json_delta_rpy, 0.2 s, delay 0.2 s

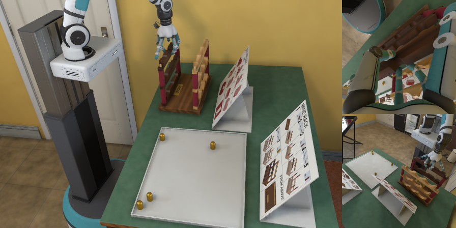R 370 347 269, 5 0 -100, 99 12 5, 37, tips 0 -26 146, 112 -36 130, 16 22 146, -16 21 147, -113 -36 129. Base. Camera 1048 -1117 1043, -35 72 -60, 92 38 -7

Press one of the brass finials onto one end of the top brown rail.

{"arm": {"position": {"x": 9.0, "y": -34.0, "z": 25.6}, "rotation": {"roll": 0.2, "pitch": 0.7, "yaw": 0.1}, "grip": 0.12, "thumb": {"thumb_x": 0.0, "thumb_y": 5.6, "thumb_z": -2.1}, "index": {"index_x": -1.6, "index_y": 0.5, "index_z": 1.3}, "middle": {"middle_x": -3.1, "middle_y": -3.5, "middle_z": -1.6}, "ring": {"ring_x": 3.0, "ring_y": -3.9, "ring_z": -1.4}, "little": {"little_x": 1.3, "little_y": 0.4, "little_z": 1.6}}}
